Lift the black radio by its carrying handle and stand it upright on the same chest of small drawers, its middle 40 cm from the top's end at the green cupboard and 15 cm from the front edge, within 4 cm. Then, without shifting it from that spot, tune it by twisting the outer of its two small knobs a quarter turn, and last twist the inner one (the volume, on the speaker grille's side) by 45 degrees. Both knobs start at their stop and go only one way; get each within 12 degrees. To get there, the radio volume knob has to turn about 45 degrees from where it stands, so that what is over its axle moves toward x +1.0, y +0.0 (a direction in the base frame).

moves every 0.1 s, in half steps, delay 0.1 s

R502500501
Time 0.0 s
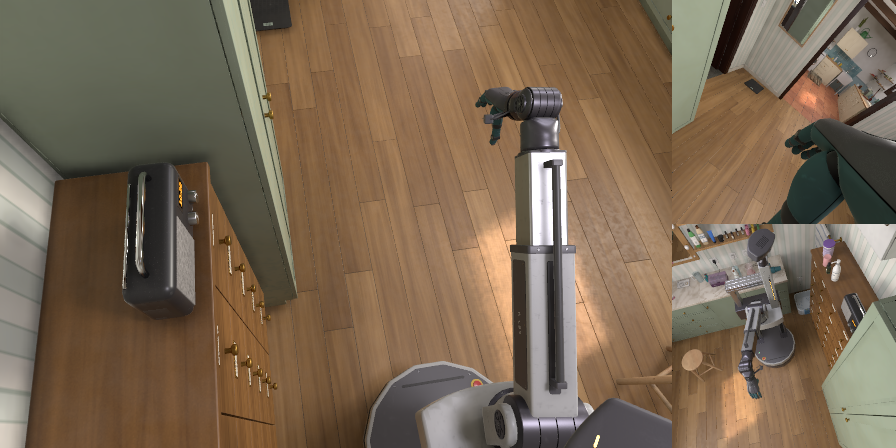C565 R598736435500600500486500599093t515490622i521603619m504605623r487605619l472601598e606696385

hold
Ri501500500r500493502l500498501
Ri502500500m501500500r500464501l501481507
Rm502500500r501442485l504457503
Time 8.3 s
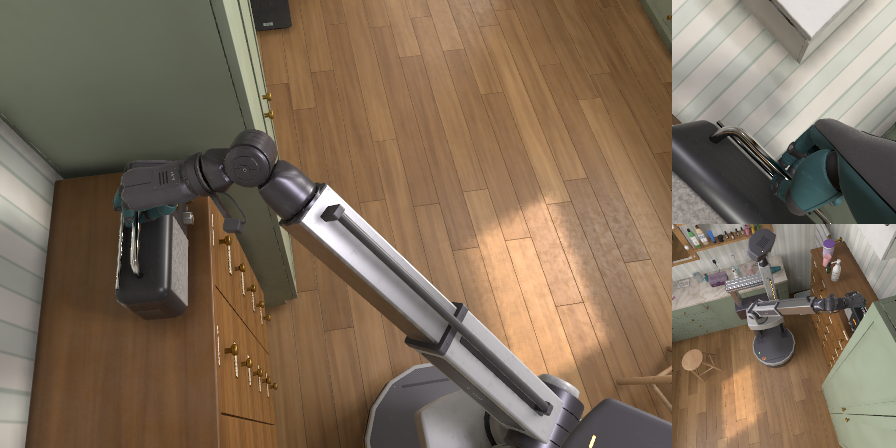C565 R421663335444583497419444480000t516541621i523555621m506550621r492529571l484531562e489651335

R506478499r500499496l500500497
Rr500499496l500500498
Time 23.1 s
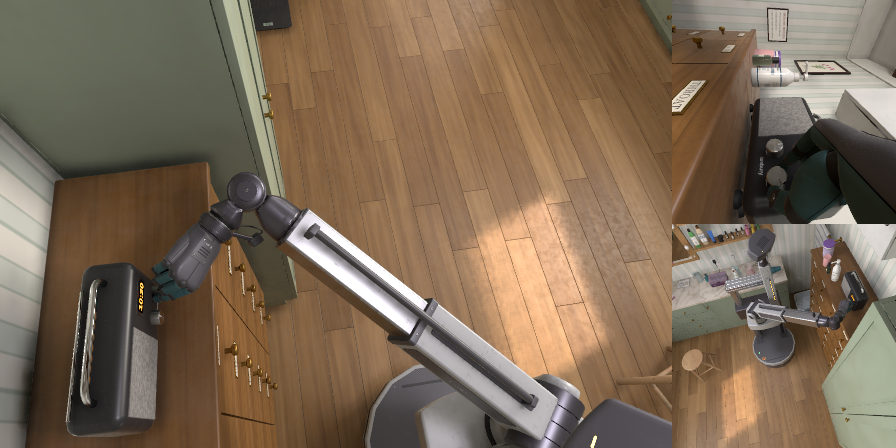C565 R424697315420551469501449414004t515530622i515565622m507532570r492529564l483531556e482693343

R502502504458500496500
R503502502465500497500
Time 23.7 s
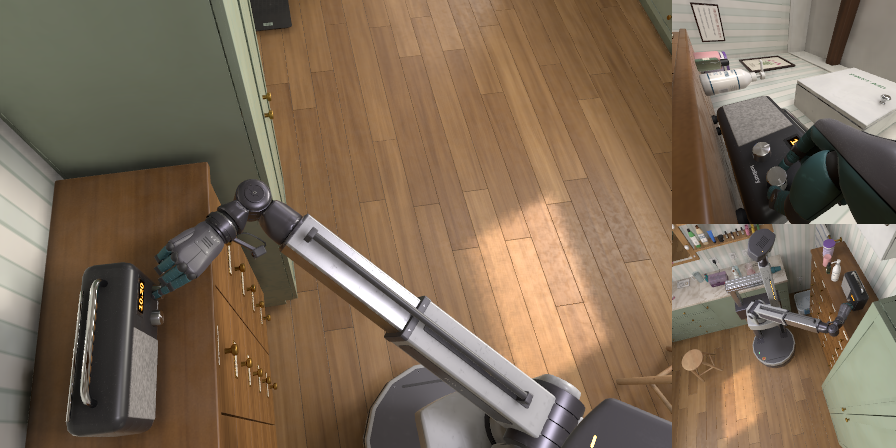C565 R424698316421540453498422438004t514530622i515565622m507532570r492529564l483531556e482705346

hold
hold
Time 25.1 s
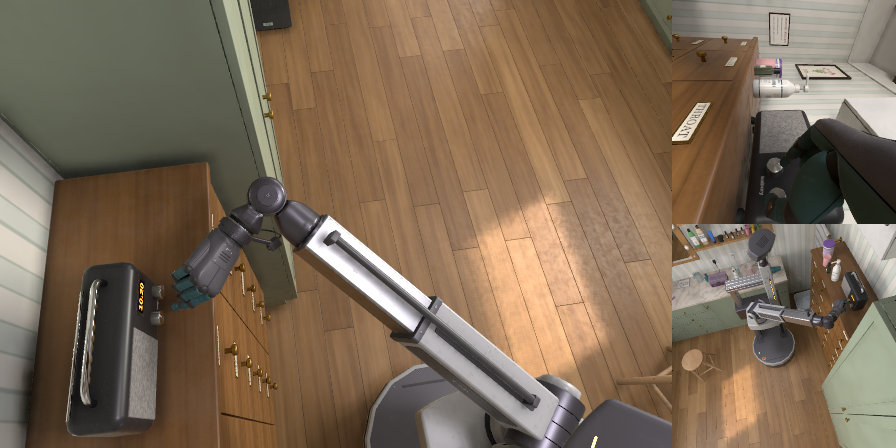C565 R433697312418553478502465406017t515521622i515573623m507534579r492530571l482531564e490690339

R508496479565500506500i499501500m500501503r500501503l500501502
R510498480564500507500m499501503r499501503l500501502
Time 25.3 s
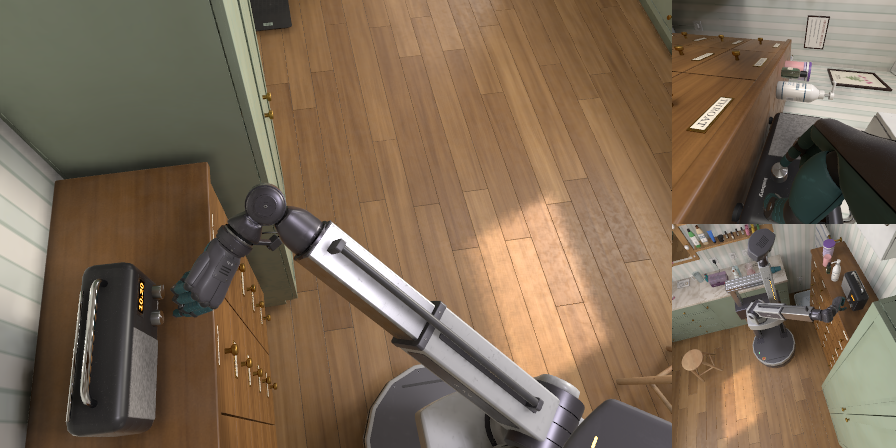C565 R434697310416555495503496400019t515521622i515573623m507536582r492531574l482532565e492680329

R510500480564500507500r500501503l500501502
R510500480565500506500m500501503r500500502l500501502
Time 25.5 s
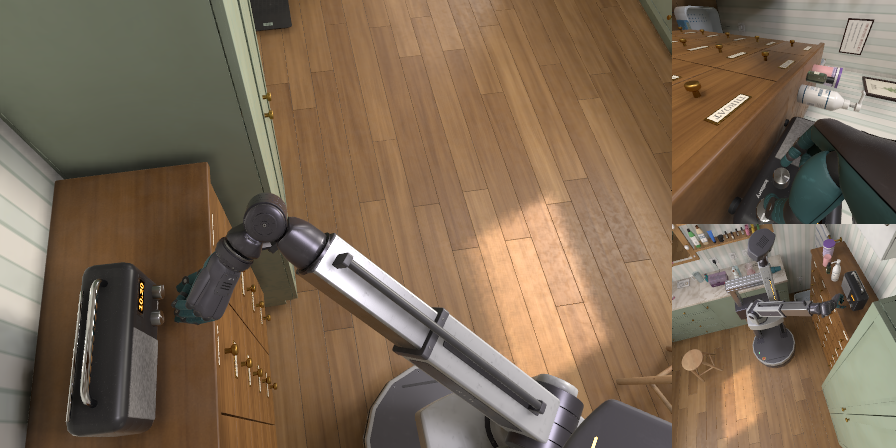C565 R434697308415551509502521402019t515521622i515574623m506536584r491532575l482532566e494676320

R509500482562500506500r500500502l500500504
R507500483557500507500l500500504
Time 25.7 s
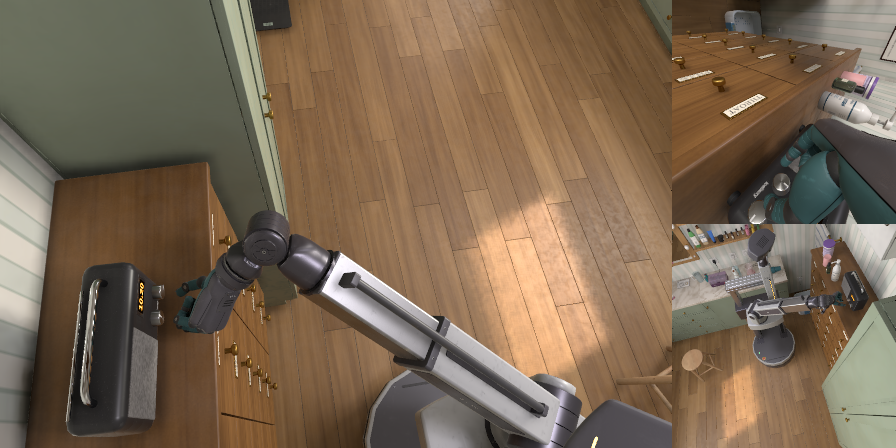C565 R435697306414547518502539408019t515521622i515574623m506536585r492532576l482533567e495674315

R507500488546500504500m500500502r500500501
R507500490533502502500
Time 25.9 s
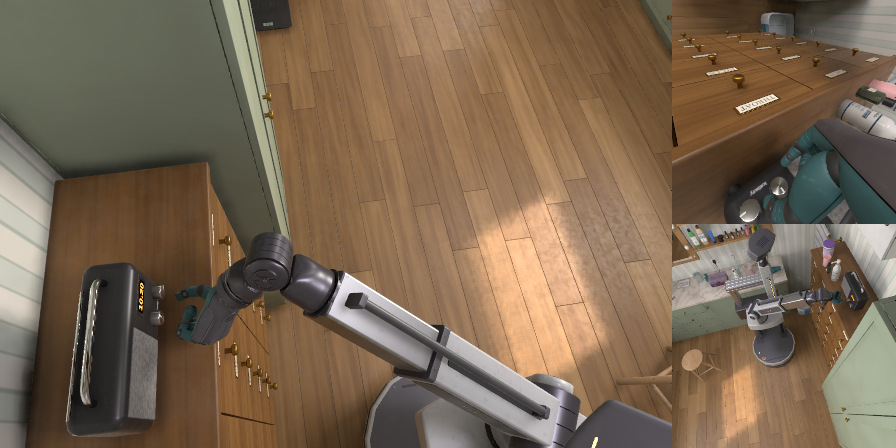C565 R435697304412539529501560420019t515521622i515574623m507536586r491532578l482532570e497672303

R505500496518502503500
hold
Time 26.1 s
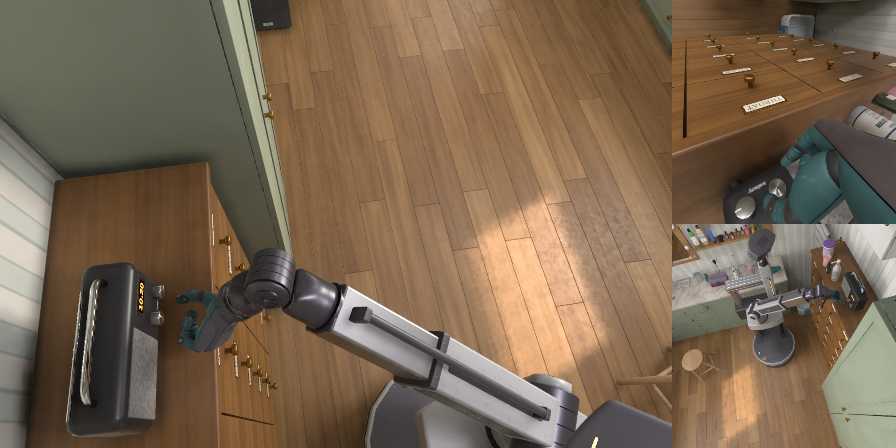C565 R436697303412535532499567425019t515521622i515574623m507536587r491532578l482532570e498672299

hold
R502498504498500499500
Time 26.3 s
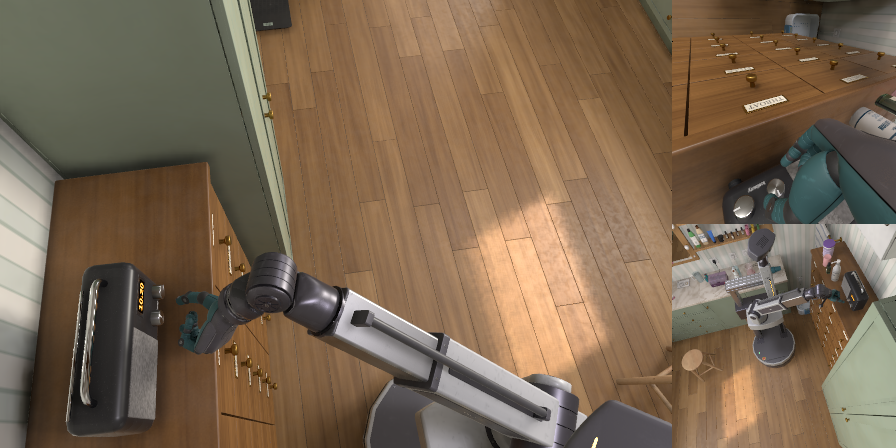C565 R436697303412535532499567425019t515521622i515574623m507536587r491532578l482532570e498673299

hold
R493500502
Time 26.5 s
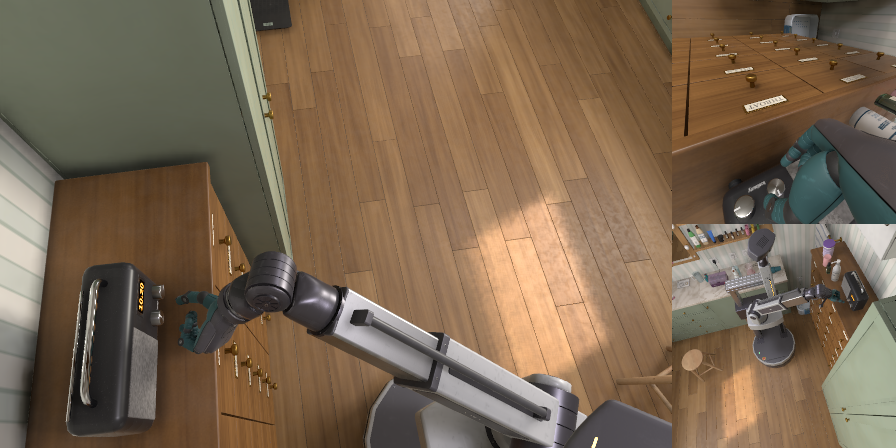C565 R436697303412536532500566425019t515521622i515574623m507536587r491532578l482532570e498672299

R480504500
R471504499
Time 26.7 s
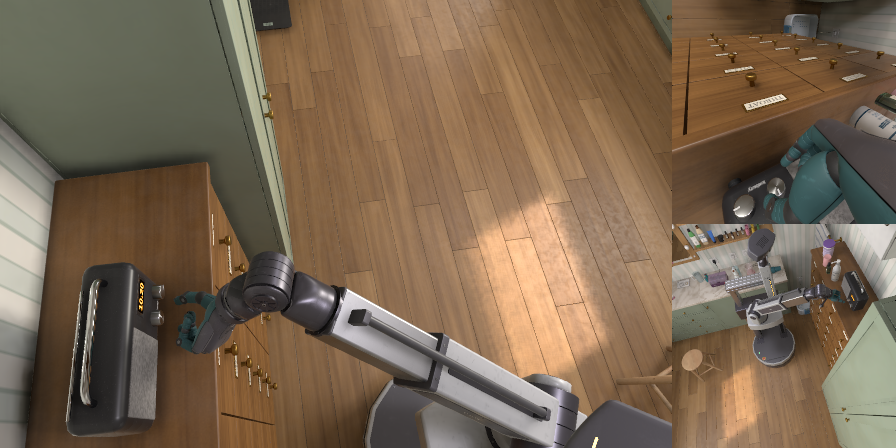C565 R434697303412536532500566425019t515521622i515574623m507536587r491532578l482532570e497672299

R470502497
R471500499
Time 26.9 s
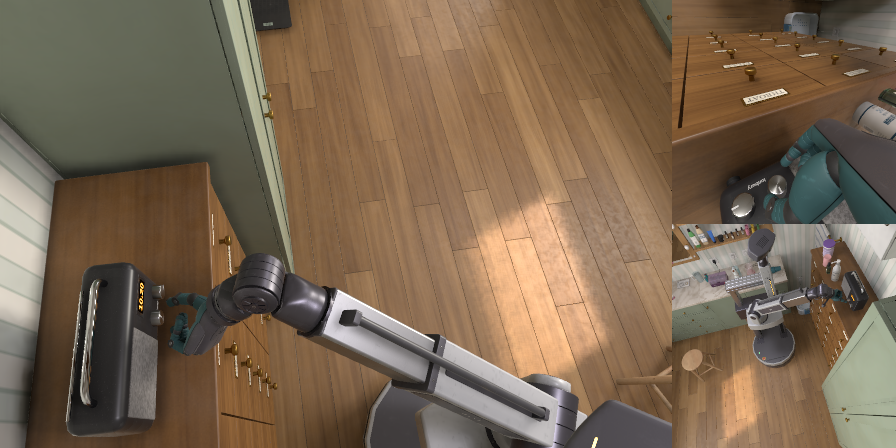C565 R430698302412536532500566425019t515521622i515574623m507536587r491532578l482532570e492673299

R473500500
R482500501
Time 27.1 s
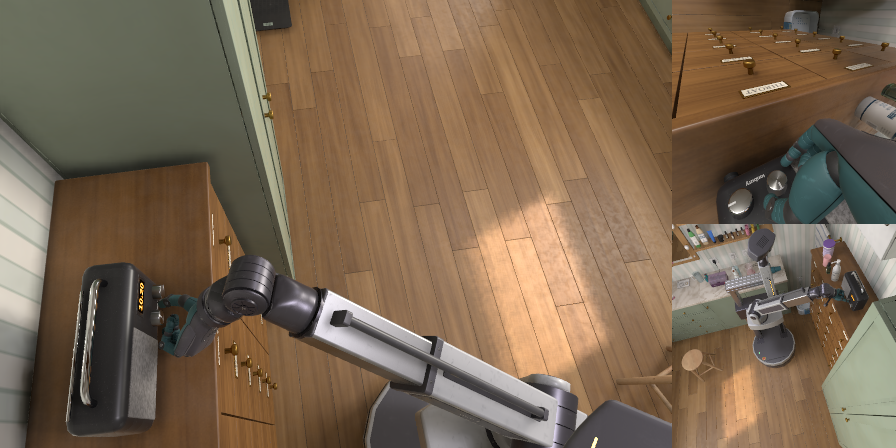C565 R426698302412536532500566425019t515521622i515574623m507536587r491532578l482532570e489673298

R493498502
hold
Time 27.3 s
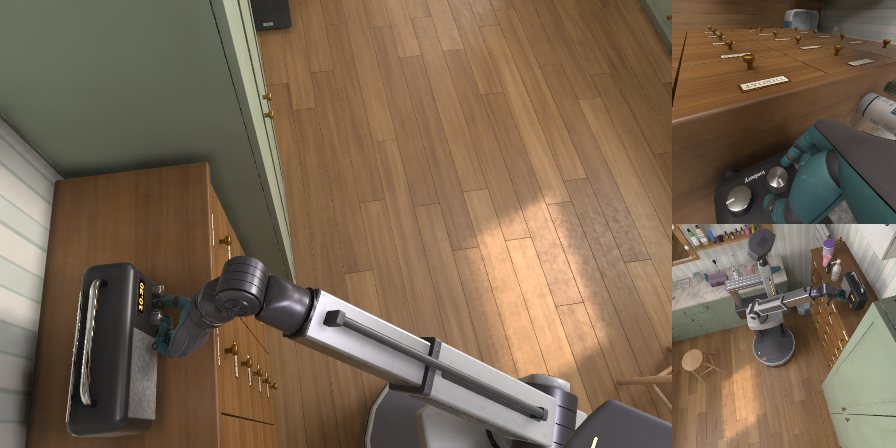C565 R425698302412536532500566425019t515521622i515574623m507536587r491532578l482532570e488672298

hold
R503500502500500500500
R505500504
R505498504
hold
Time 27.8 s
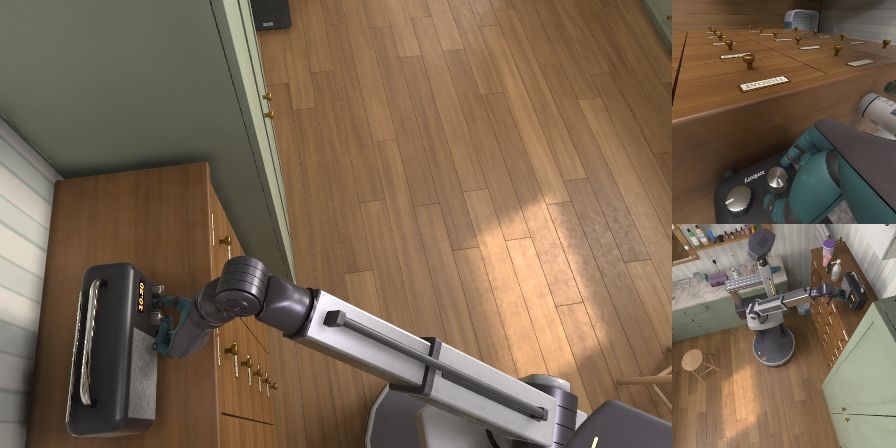C565 R425698302412536532500566425019t515521622i515574623m507536587r491532578l482532570e488672298

hold
hold
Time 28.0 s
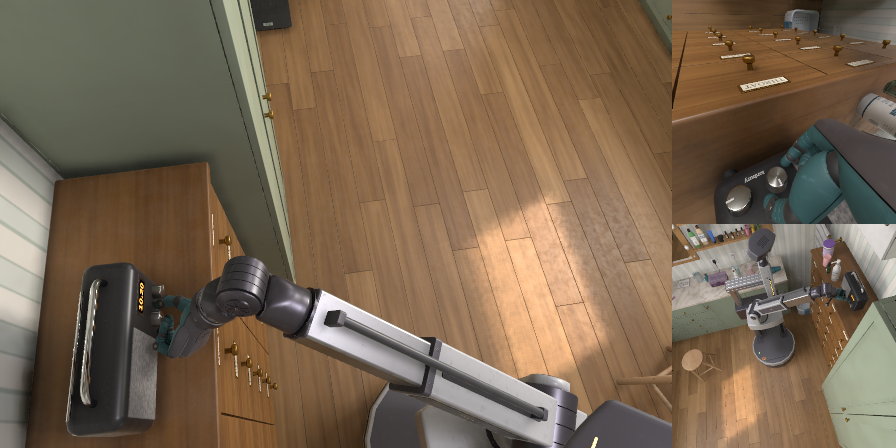C565 R426698302412536532500566425019t515521622i515574623m507536587r491532578l482532570e488672298

Rt500503500i500498500
Rt500507500i500495500
Rt500510500i501491500
Rt500510500i501490499
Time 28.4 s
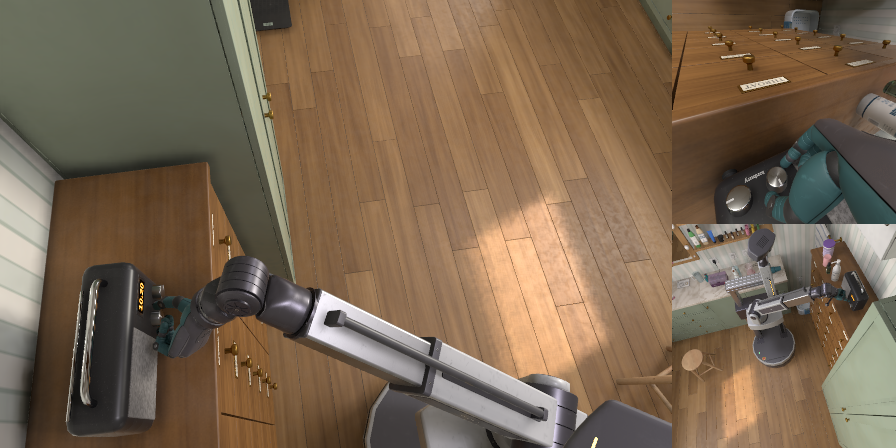C565 R426698302412536532500566425014t515525622i515571623m507536587r491532578l482532570e488672298

Rt501502500i501498500m500500499
Rt501508497i501493498m500499497r500499497l501500498
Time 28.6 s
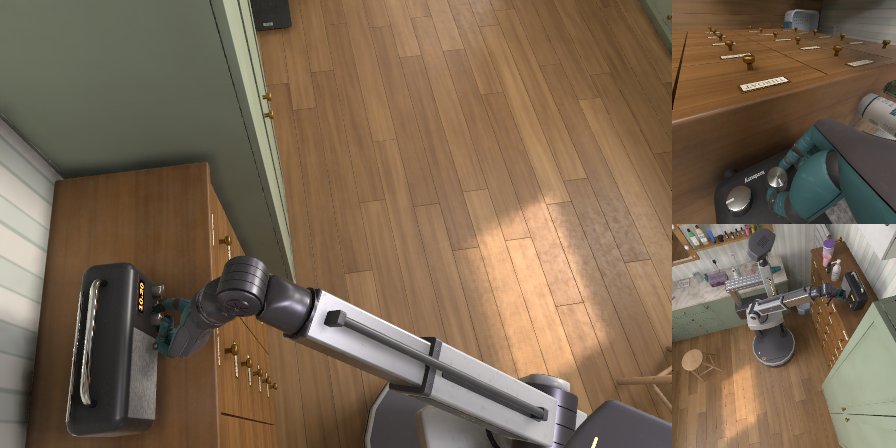C565 R426698302412536532500566425008t515529622i516567623m507536586r491532578l482532570e488672298

Rt502515494i502485497m500498496r500499496l501499496
Rt502518493i502482495m500498496r500499496l502499496
Rm500498496r500499496l502499496
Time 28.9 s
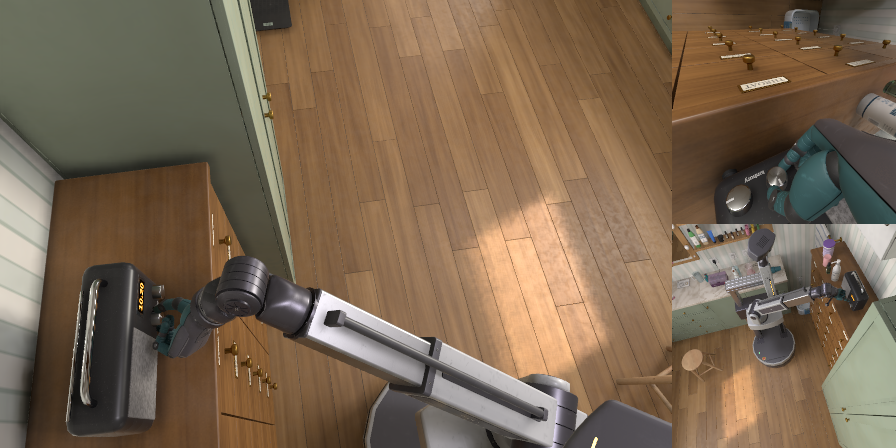C565 R426698302412536532500566425005t515530621i515566622m507535584r492531575l483531567e488672298

Rt502517494i503483496m500498496r500499496l502500496
Rm500498496r500499496l501499496
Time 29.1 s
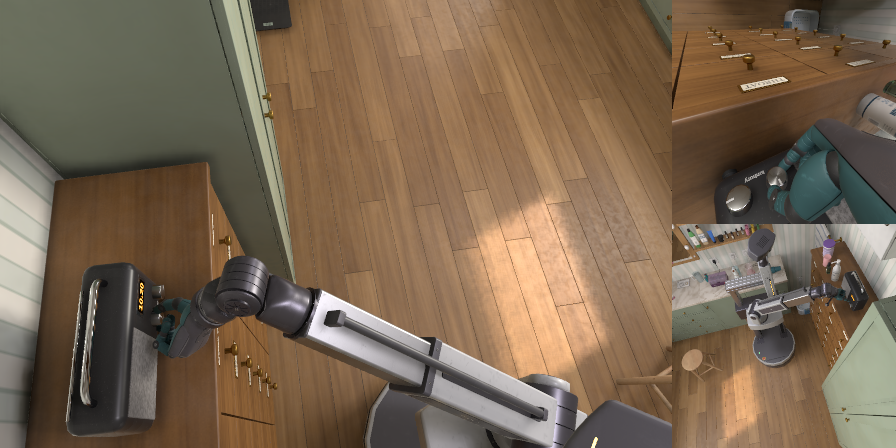C565 R426698302412536532500566425004t515530621i515565622m507534581r492530573l483531564e488672298

Rm500499496r500499496l501499496
Rm500499496r500499496l500499496
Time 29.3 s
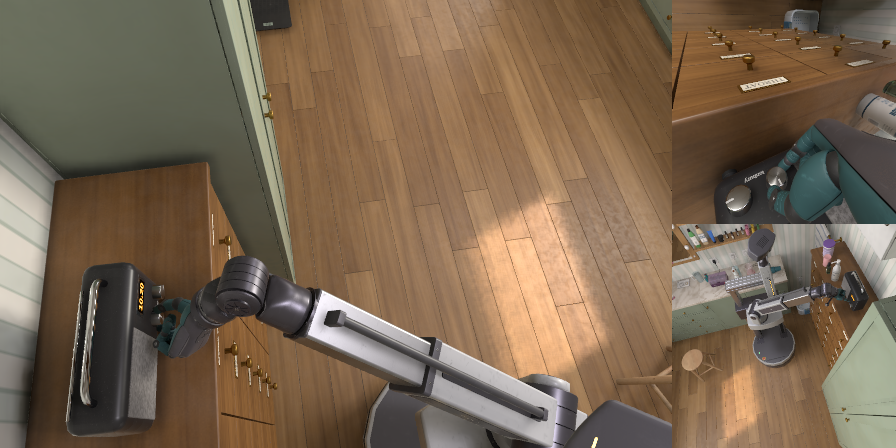C565 R426698302412536532500566425004t515530621i516565623m507533579r492530571l484530562e488672298

R504498505496500499500m500499496r500499496
R504498505486500499500m500499496r500499496
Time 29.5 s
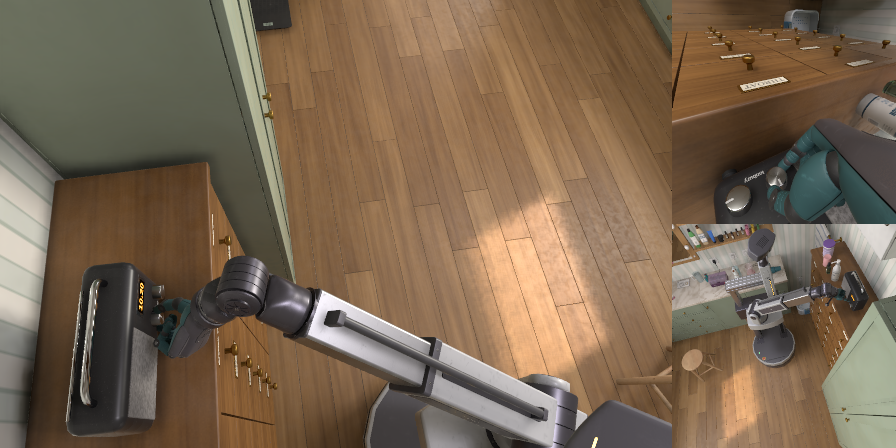C565 R426697302412537531500565424004t515530621i516565623m507532577r492529569l483530559e488672299

R502498507475500497500m500499496r500499496l500501498
R502498507468500496500
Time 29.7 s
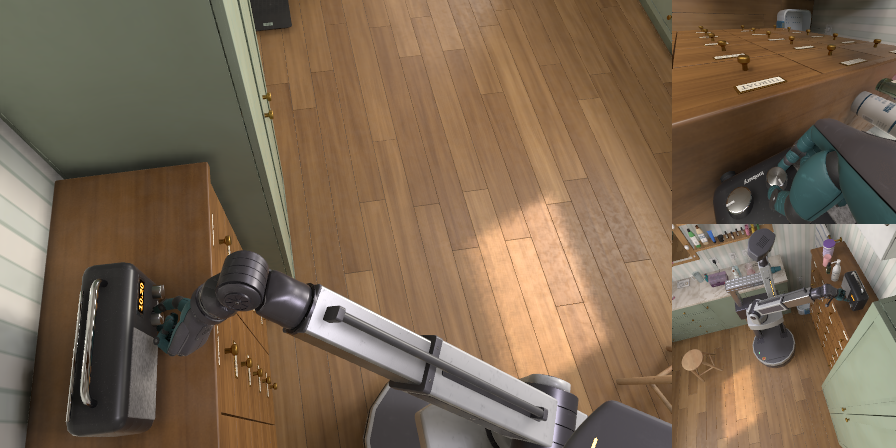C565 R426698302413541528501558419003t513530621i516566623m507532574r492528567l483530558e488672302

R502496507461500496500t505517494m500500497r500500497
R502496507454500496500
